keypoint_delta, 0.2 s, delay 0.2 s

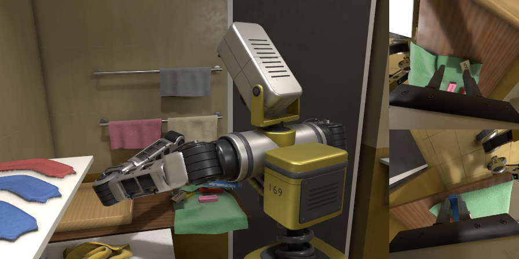R 177 506 1119, -14 99 2, 7 3 -100, 17. L -93 463 1011, -6 97 23, -24 -24 94, 44. Base. Camera 571, -1 23 97, 100 3 0

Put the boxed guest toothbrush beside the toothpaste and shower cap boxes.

R491488557510498513513502527 L500500500 B500500500
